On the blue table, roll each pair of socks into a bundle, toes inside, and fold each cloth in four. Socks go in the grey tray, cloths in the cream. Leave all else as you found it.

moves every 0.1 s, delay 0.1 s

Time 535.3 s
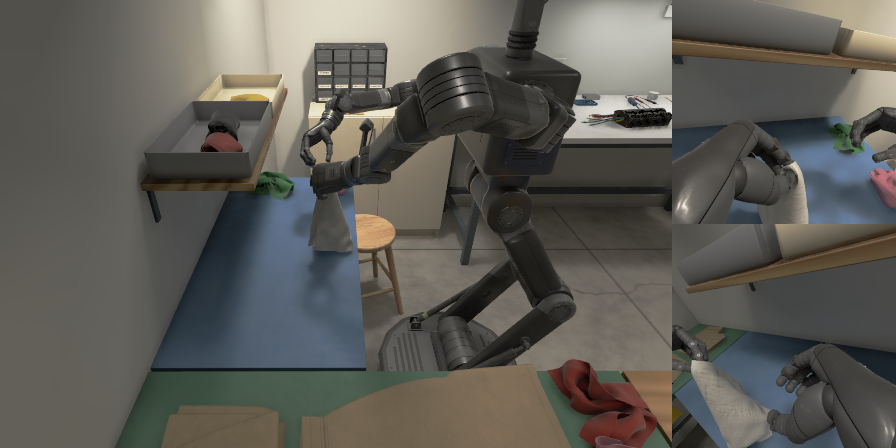C534 R487633539521559422403500474030t515524624i521569625m504569625r487569621l473571610e564610628 L493628492497569572600504500000t515458623i521445626m504446625r487450622l472449609e543547403

hold
hold
R501499499
hold
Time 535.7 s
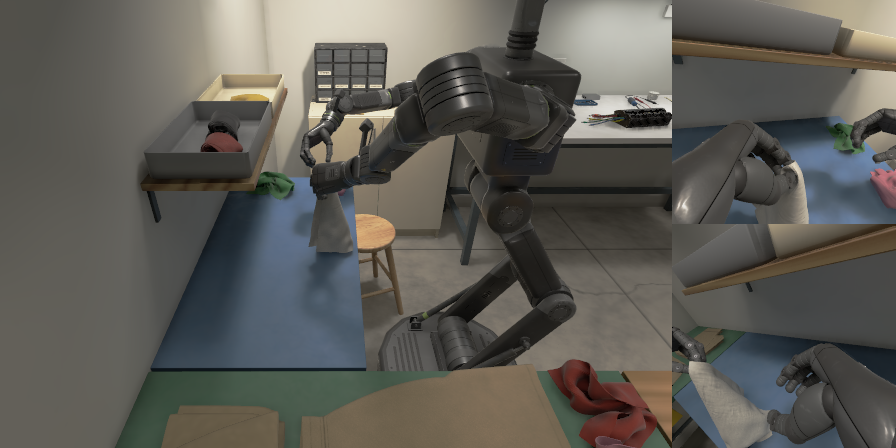C534 R487634539521558421403500474030t515524624i521569625m504569625r487569621l473571610e565611628 L493628492497569572600504500000t515458623i521445626m504446625r487451622l472449609e543547403

R501499499
R501499498
R501499498
hold
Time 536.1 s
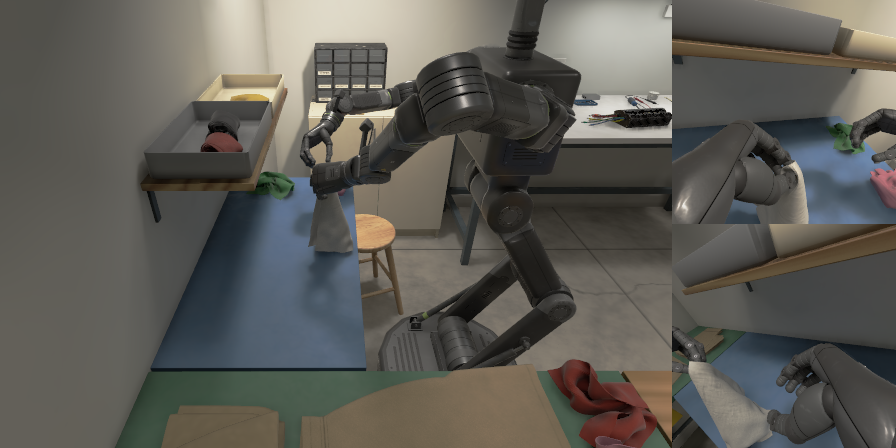C534 R487634539521558421403500474030t515524624i521569625m504569625r487569621l473571610e565611628 L493628492497569572600504500000t515458623i521445626m504446625r487451622l472449609e543547403

hold
hold
hold
hold
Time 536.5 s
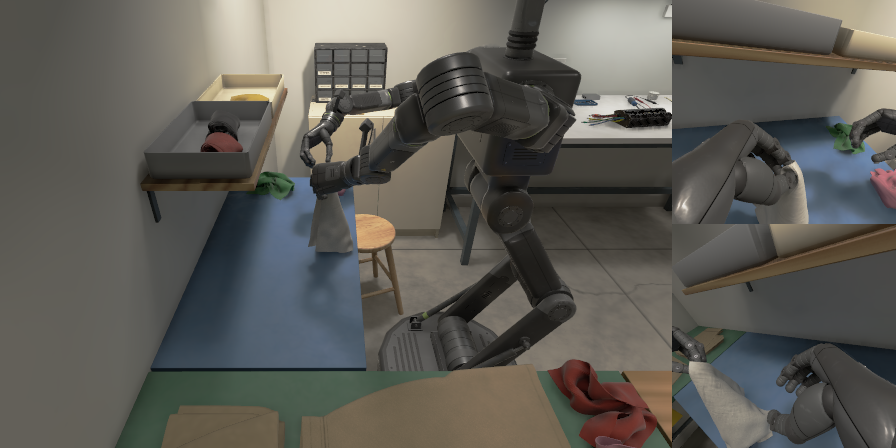C534 R487634539521558421403500474030t515524624i521569625m504569625r487569621l473571610e565611628 L493628492497569572600504500000t515458623i521445626m504446625r487451622l472449609e543547403

hold
hold
hold
hold
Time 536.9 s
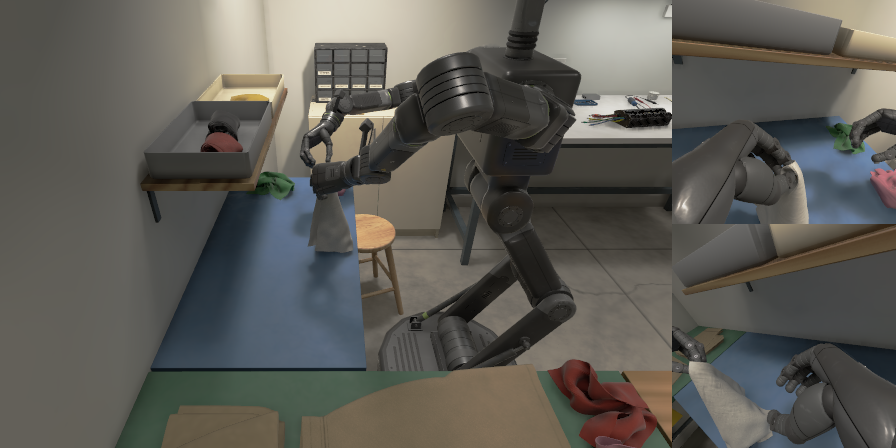C534 R487634539521558421403500474030t515524624i521569625m504569625r487569621l473571610e565611628 L493628492497569572600504500000t515458623i521445626m504446625r487451622l472449609e543547403

hold
hold
hold
hold
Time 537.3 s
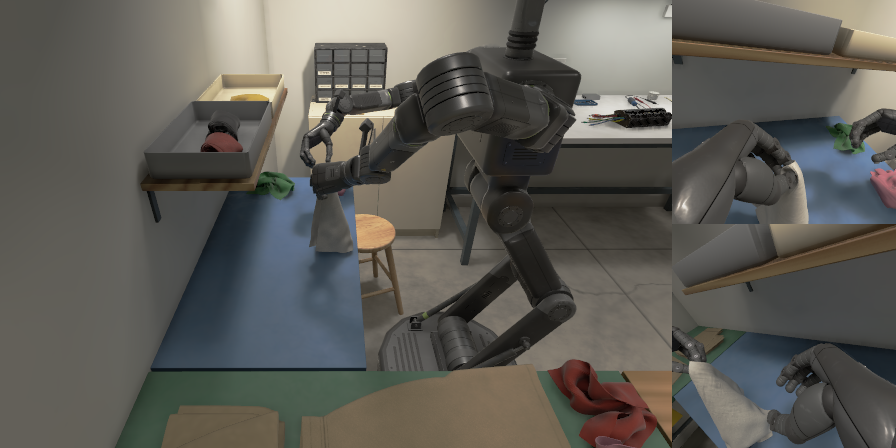C534 R487634539521558421403500474030t515524624i521569625m504569625r487569621l473571610e565611628 L493628492497569572600504500000t515458623i521445626m504446625r487451622l472449609e543547403

hold
hold
hold
L501495498500507500500
L501491496500514500500
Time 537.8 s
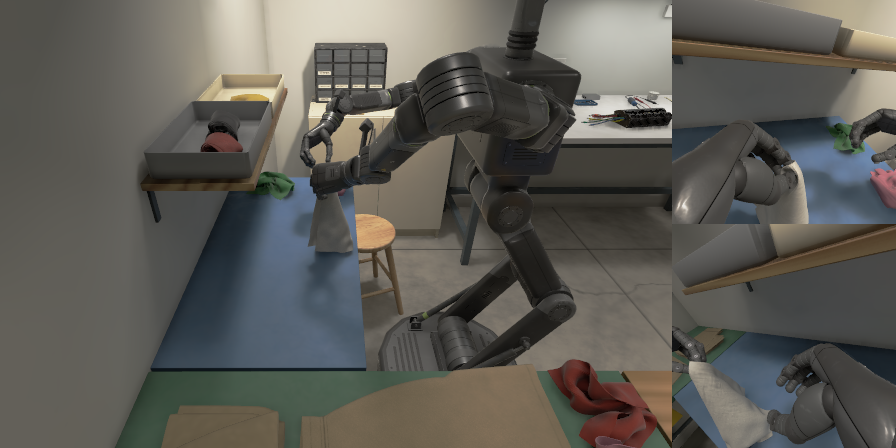C534 R487634539521558421403500474030t515524624i521569625m504569625r487569621l473571610e565611628 L493628492497569572600504500000t515458623i521445626m504446625r487451622l472449609e543547403

L501490493499516499500
L502490493499516499500
L502490495500516499500
L501491495500516499500e509531481
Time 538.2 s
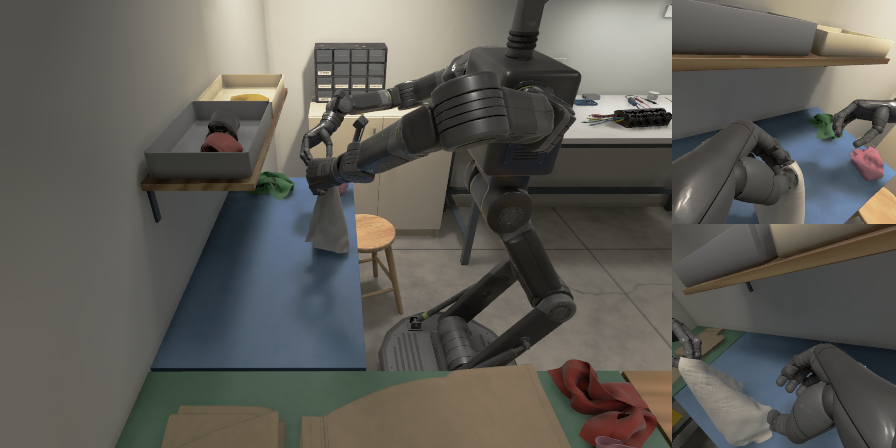C534 R487634539521558421403500474030t515524624i521569625m504569625r487569621l473571610e565611628 L494624490514570570598503478000t515458623i521445626m504446625r487451622l472449609e548551397

L501491494500515499500e508536483
L500491493499515499500e505532489
Re499498501 L501490494499516499500e500527496
L502489495499514500500
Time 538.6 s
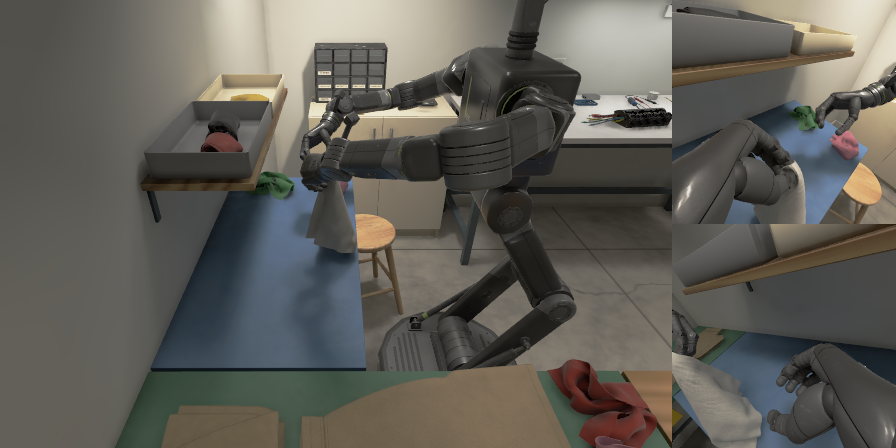C534 R487634539521558421403500474030t515524624i521569625m504569625r487569621l473571610e565611628 L494621487533570563589501454000t515458623i521445626m504446625r487451622l472449609e551564390

L503486495495505502500
L503485496491496504500
L503482496489491506500
L503482495488490507500
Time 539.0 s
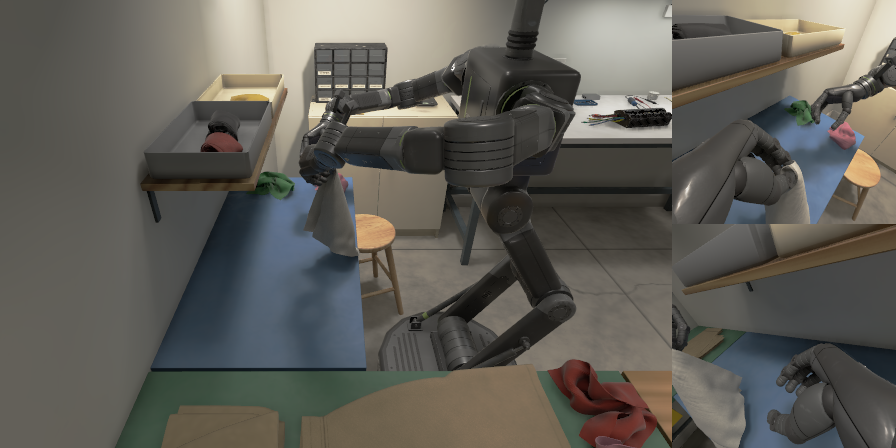C534 R487634539521558421403500474030t515524624i521569625m504569625r487569621l473571610e565610628 L495616485534575556586499449000t515458623i521445626m504446625r487451622l472449609e552562390

L503482495487491507500e509458507
L502483495488491506500e508465509
L502484495488490506500e509466510
L502484494488490506500e509470510
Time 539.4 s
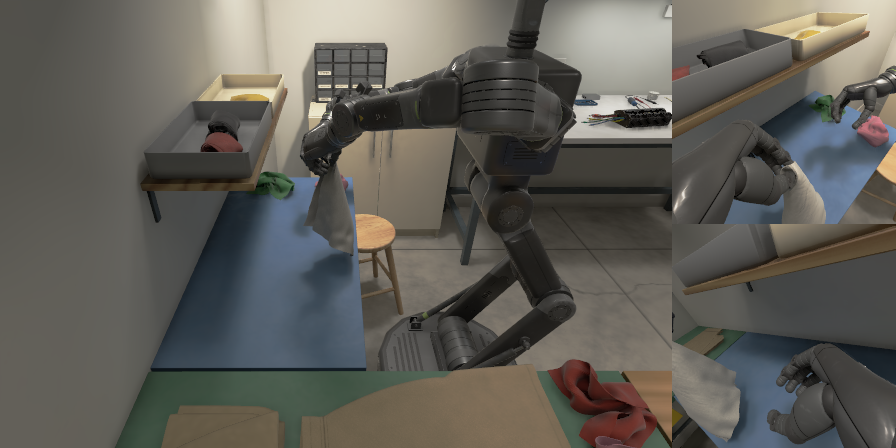C534 R487634539521558421403500474030t515524624i521569625m504569625r487569621l473571610e565610628 L495609482517588544593500463000t515458623i521445626m504446625r487451622l472449609e556545392

L502483495488490506500e507478508
L502483495488490506500e504485507
L502483495488490507500e502489506
L501484495488490506500e500491507
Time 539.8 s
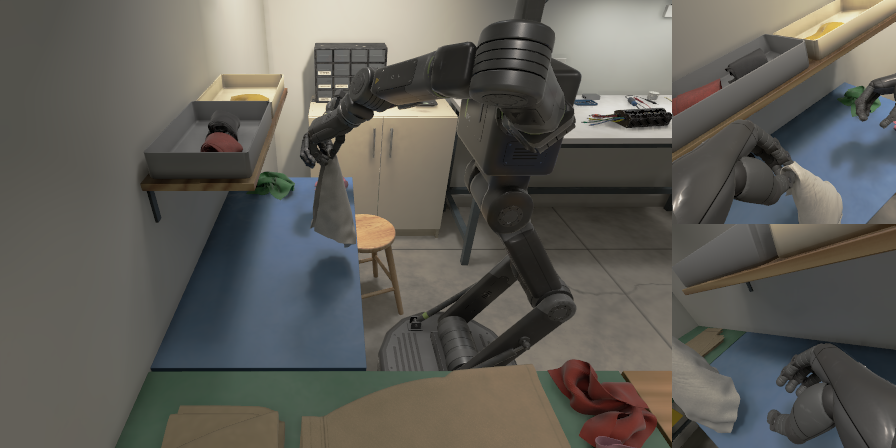C534 R487634539521558421403500474030t515524624i521569625m504569625r487569621l473571610e565610628 L495602479503596528597504477000t515458623i521445626m504446625r487451622l472449609e559534396

L501485495488490506500e497492509
L502485496489491506500e496492509
L502489498493495504500e497495506
hold
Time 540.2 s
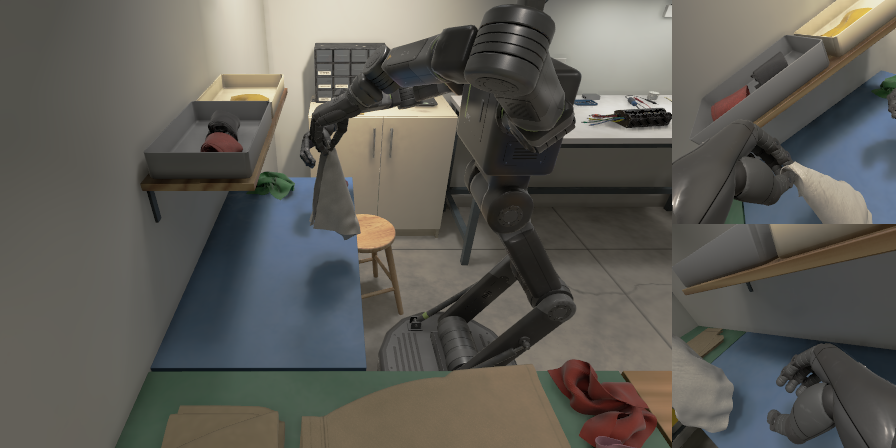C534 R487634539521558421403500474030t515524624i521569625m504569625r487569621l473571610e565610628 L495596477491599512599510490000t515458623i521445626m504446625r487451622l472449609e558531399

L501500499
hold
hold
hold
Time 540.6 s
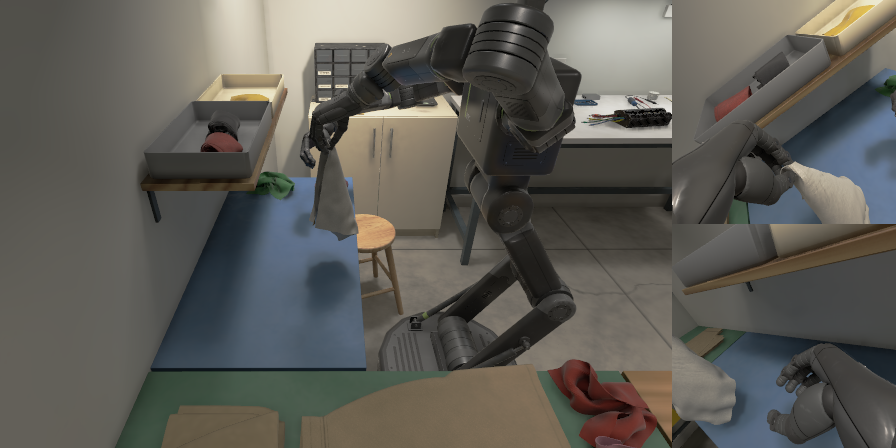C534 R487634539521558421403500474030t515524624i521569625m504569625r487569621l473571610e565610628 L495596476491599511599510490000t515458623i521445626m504446625r487451622l472449609e558530400

L501499499
L501500498
hold
hold
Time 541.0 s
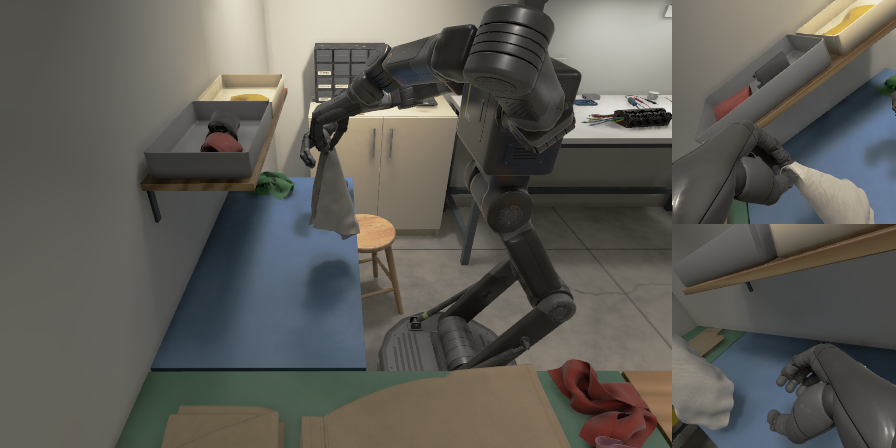C534 R487634539521558421403500474030t515524624i521569625m504569625r487569621l473571610e565610628 L495596476491599511599510490000t515458623i521445626m504446625r487451622l472449609e558531399

hold
hold
hold
hold
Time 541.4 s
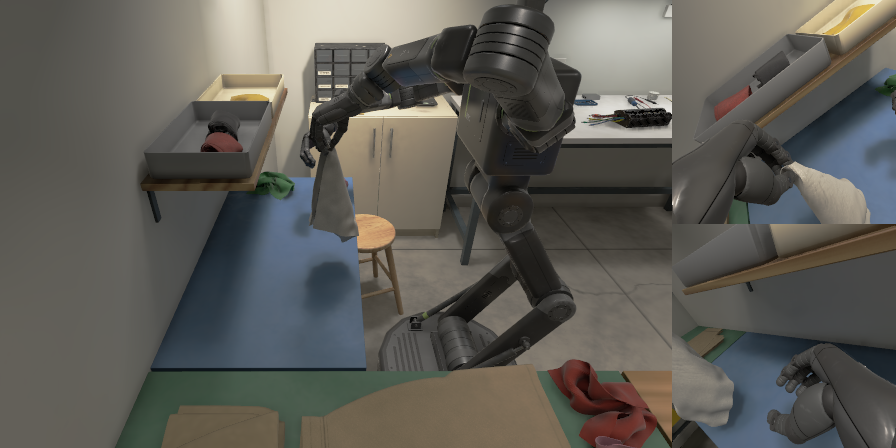C534 R487634539521558421403500474030t515524624i521569625m504569625r487569621l473571610e565610628 L495596476491599511599510490000t515458623i521445626m504446625r487451622l472449609e558531399

hold
hold
hold
hold
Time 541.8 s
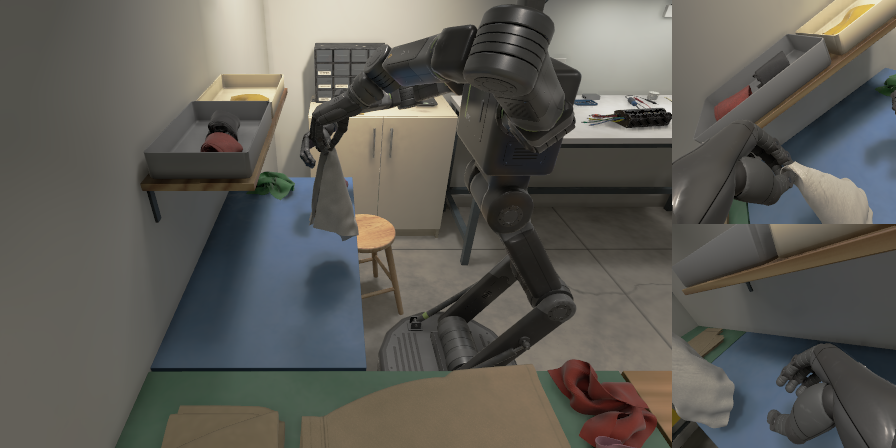C534 R487634539521558421403500474030t515524624i521569625m504569625r487569621l473571610e565610628 L495596476491599511599510490000t515458623i521445626m504446625r487451622l472449609e558531399

hold
hold
hold
hold
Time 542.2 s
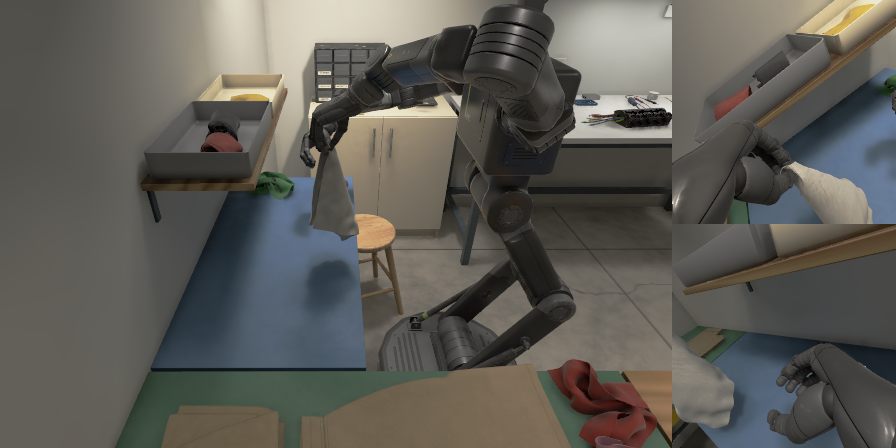C534 R487634539521558421403500474030t515524624i521569625m504569625r487569621l473571610e565610628 L495596476491599511599510490000t515458623i521445626m504446625r487451622l472449609e558531399

hold
hold
hold
R499500494498500499500t500501500 L503498501500506500500
R498500488496499499500 L504497502500513500500
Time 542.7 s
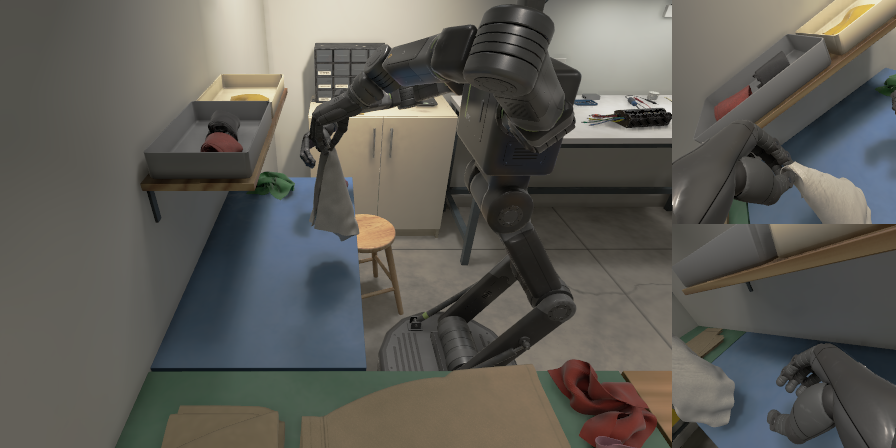C534 R487634539521558421403500474030t515524624i521569625m504569625r487569621l473571610e565610628 L495596476491599511599510490000t515458623i521445626m504446625r487451622l472449609e558531399

R497501485495498498500 L504496503500516500500
R497501485495498498500 L503496502500516500500
R497501486495498498500 L503497503501516500500
R497501487495498499500 L504497503501516500500e504506493
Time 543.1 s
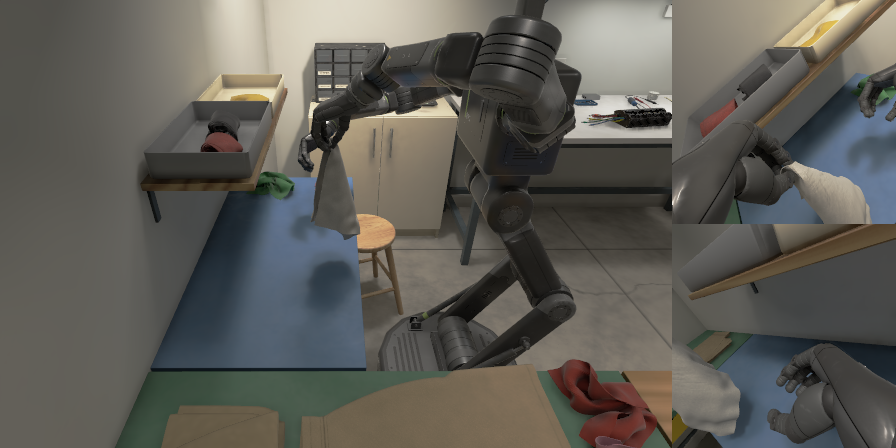C534 R486634533524552418404501472029t515525624i521569625m504569625r487569621l473571610e562614624 L496595477494599512595510469000t515458623i521445626m504446625r487451622l472449609e560534396

R497501486495498499500 L505497504500516500500
R498501486495498499500 L504496503500516501500
R498501487495499498500 L504497503500516500500
R497501486495499498500 L504497503500516500500
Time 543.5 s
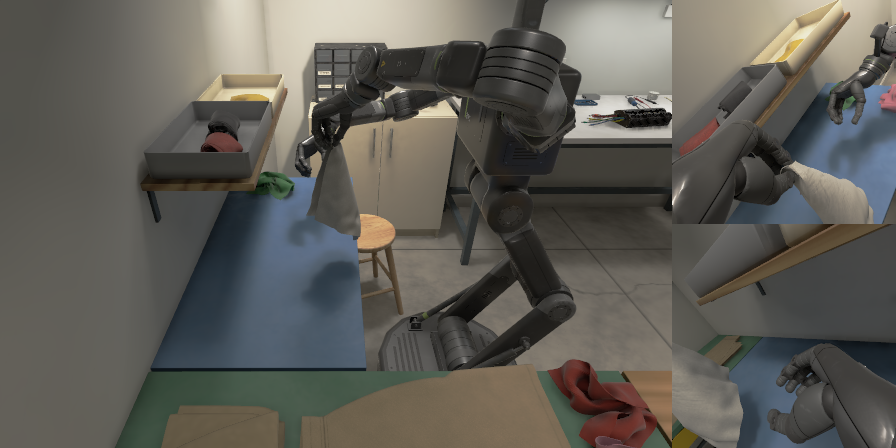C534 R484635527528545415405501469029t515525624i521569625m504569625r487569621l473571610e559618619 L497594479496599514584510447000t515457623i521445626m504446625r487451622l472449609e561537393

R497501486495498498500 L504496504500516500500
R498501486495498499500r500499500 L504497503500516500500
R498500486495498499500t500504500i500498500m500499500 L504497503500516500500
R497501487495498498500t500501500i500499500 L504497504500516500500
